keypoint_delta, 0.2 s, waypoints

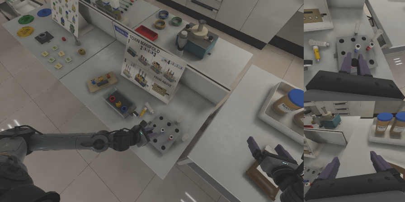R 441 557 93, 24 58 78, 96 0 -30, 94. L 3 726 187, 62 70 35, 49 0 -87, 21. Base. Head 29 63. Camera 836, 0 89 46, 100 0 0

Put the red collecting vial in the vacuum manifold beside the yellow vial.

R500500500 L471484526494500517495500505 E501500
